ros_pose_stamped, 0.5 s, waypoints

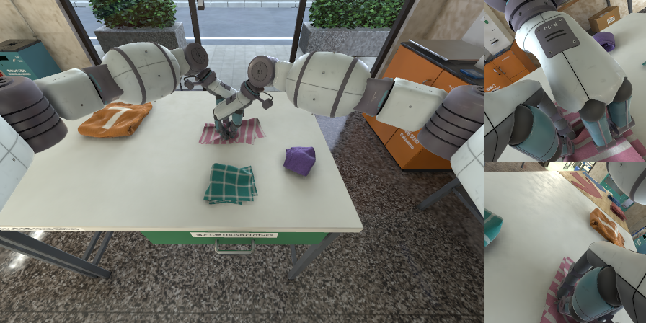R 786 48 822, 8 -1 -100, -2 100 -1, 0, tips 22 53 153, 31 70 153, 6 65 157. L 857 47 821, -6 -1 -100, -1 100 -1, 0, tips 22 -48 154, 31 -65 156, 6 -63 153. Base. Head 0 48. Camera 244 0 1272, 67 0 -74, 0 -100 0
right_pose: {position: {x: 0.7862, y: 0.0478, z: 0.8221}, orientation: {x: -0.009, y: 0.999, z: -0.005, w: 0.039}}
right_gripper: {position: 0.0000}
right_thumb: {thumb_x: 0.0219, thumb_y: 0.0528, thumb_z: 0.1533}
right_index: {index_x: 0.0307, index_y: 0.0703, index_z: 0.1534}
right_middle: {middle_x: 0.0063, middle_y: 0.0652, middle_z: 0.1567}
left_pose: {position: {x: 0.8565, y: 0.0469, z: 0.8214}, orientation: {x: 0.005, y: -0.999, z: 0.003, w: 0.032}}
left_gripper: {position: 0.0000}
left_thumb: {thumb_x: 0.0222, thumb_y: -0.0481, thumb_z: 0.1542}
left_index: {index_x: 0.0310, index_y: -0.0649, index_z: 0.1556}
left_middle: {middle_x: 0.0059, middle_y: -0.0631, middle_z: 0.1533}
base: {forward: 0.0000, left: 0.0000, turn_left: 0.000}
head: {pan: 0.003, tilt: 0.838}

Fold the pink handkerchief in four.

right_pose: {position: {x: 0.7855, y: 0.0478, z: 0.8216}, orientation: {x: -0.009, y: 0.999, z: -0.005, w: 0.037}}
right_thumb: {thumb_x: 0.0257, thumb_y: 0.0856, thumb_z: 0.1385}
right_index: {index_x: 0.0290, index_y: 0.0546, index_z: 0.1463}
right_middle: {middle_x: 0.0071, middle_y: 0.0494, middle_z: 0.1485}
left_pose: {position: {x: 0.8573, y: 0.0470, z: 0.8182}, orientation: {x: 0.005, y: -0.999, z: 0.003, w: 0.033}}
left_thumb: {thumb_x: 0.0255, thumb_y: -0.0854, thumb_z: 0.1372}
left_index: {index_x: 0.0282, index_y: -0.0392, index_z: 0.1444}
left_middle: {middle_x: 0.0066, middle_y: -0.0543, middle_z: 0.1490}
base: {forward: 0.0000, left: 0.0001, turn_left: 0.000}
